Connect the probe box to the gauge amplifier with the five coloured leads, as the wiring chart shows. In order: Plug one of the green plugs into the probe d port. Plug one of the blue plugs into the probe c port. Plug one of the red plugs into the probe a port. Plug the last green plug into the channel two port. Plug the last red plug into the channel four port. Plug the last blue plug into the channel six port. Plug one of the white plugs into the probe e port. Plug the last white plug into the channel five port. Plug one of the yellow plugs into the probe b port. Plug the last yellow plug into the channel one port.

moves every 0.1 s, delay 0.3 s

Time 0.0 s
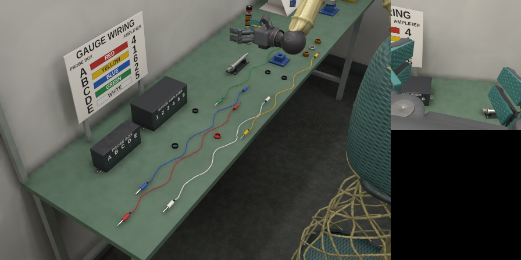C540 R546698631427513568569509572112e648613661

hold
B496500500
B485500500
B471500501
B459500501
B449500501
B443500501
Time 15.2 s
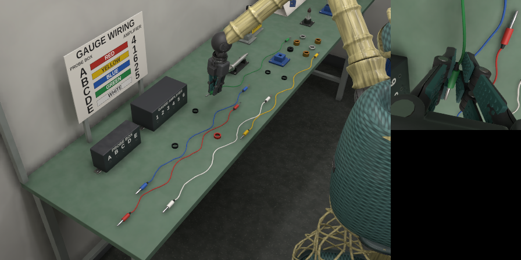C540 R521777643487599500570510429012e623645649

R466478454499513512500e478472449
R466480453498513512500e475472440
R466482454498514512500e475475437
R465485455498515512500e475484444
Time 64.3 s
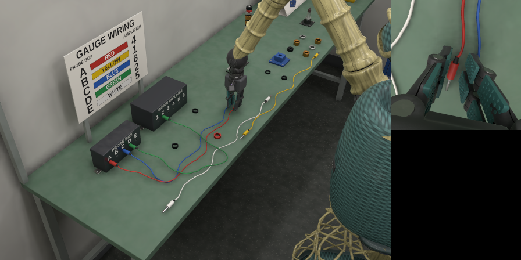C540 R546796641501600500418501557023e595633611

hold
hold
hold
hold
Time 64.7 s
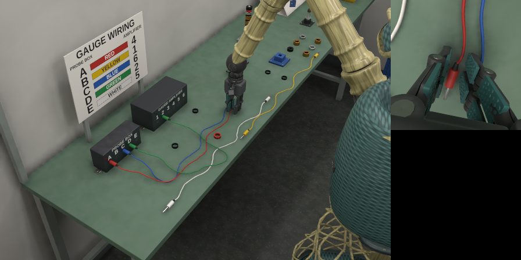C540 R546800641500600500418500557023e593635612

hold
hold
hold
hold
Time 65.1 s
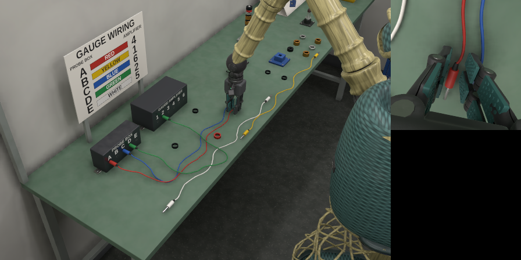C540 R546800641500600500418500557023e593635612

R500499499500500500477
hold
hold
R501500500
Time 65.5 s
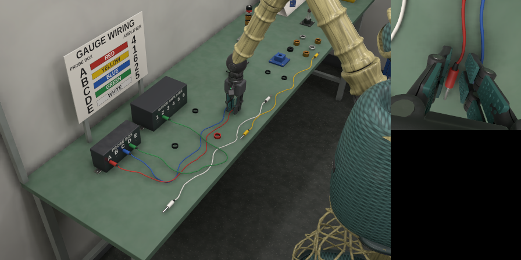C540 R546800641500600500418500557023e593635612

R500498500
R500489500e509493498
R499477499e515487494
R494466497e518482487
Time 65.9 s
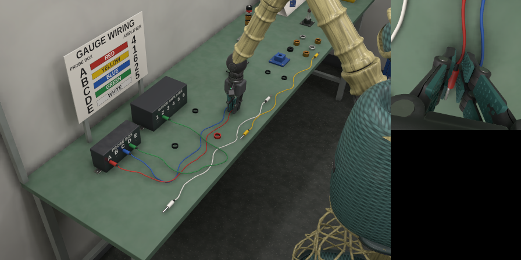C540 R546799641500600500418500557012e593635612

R489462495501498501500e518481483
R485469495504490503500e515484484
R482478495506482506500
R478482493507478507500
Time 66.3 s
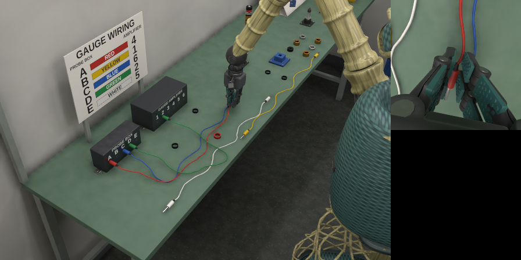C540 R544787640499600500417499556012e600628607

R474483492507478507500
R472485490507478507500
R471487489507478508500
R472491489507477507500
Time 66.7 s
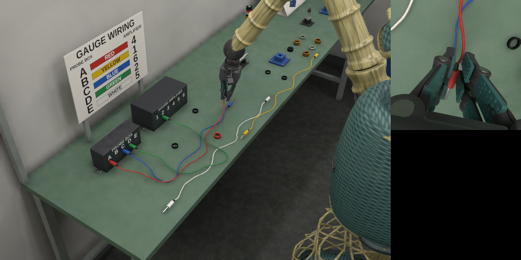C540 R534778637489599509405487528012e604623602

R474494489506477504500
R476497488504477500500
R479500489502476497500e499509523
R481503489502476495500e497512526
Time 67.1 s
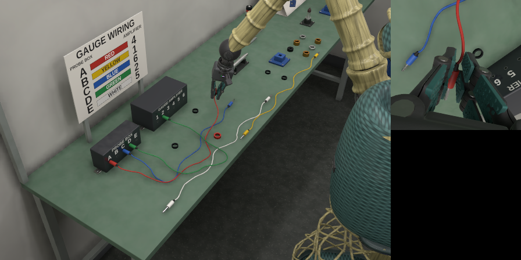C540 R522774633477596513403478493012e605623601

R481505489502476495500
R480505487502476495500
R480506487502476495500
R482508489502476495500
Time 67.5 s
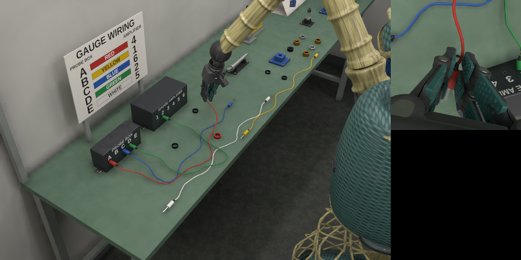C540 R513775628479598508411485458012e603627610

R484509491502477495500
R484510493502479495500
R484513494501482495500
R482520498499489493500e478528517
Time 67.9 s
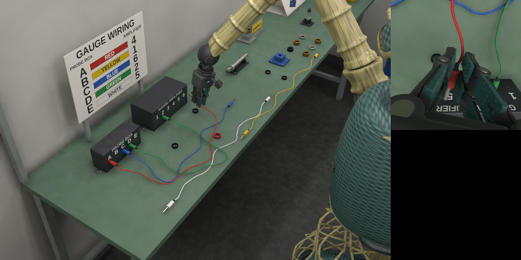C540 R505778623485599505431493428012e597635618

R481526502498496492500e473533516
R484526505497500493500e475530512
R489520505498500495500e481523508
R495510502499500498500e490513505
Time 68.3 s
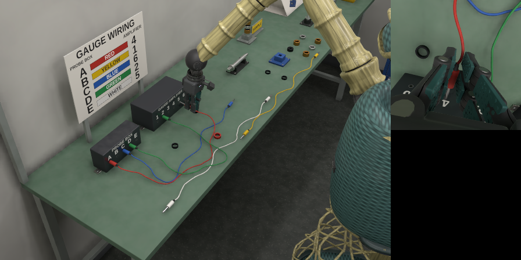C540 R497786623495600502444499417012e588646624

R499502500
R501499499500500500500
hold
hold
